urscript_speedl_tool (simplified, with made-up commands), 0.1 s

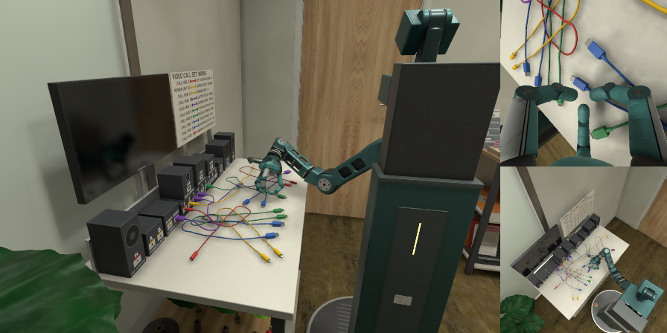R 54 497 1016, -23 80 -56, 30 60 74, 21, tips 0 -19 136, 16 9 136, -16 9 136. Base. Camera 535, 0 35 94, 100 1 0

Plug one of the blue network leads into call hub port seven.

speedl(in_tool([-0.002, -0.004, 0.066, 0.00, 0.00, 0.00]), a=5)
rq_move(218)
set_thumb([0.000, 0.000, 0.000])
set_index([0.000, 0.000, 0.000])
set_middle([0.000, 0.000, 0.000])
set_base([0.000, 0.000, 0.00])
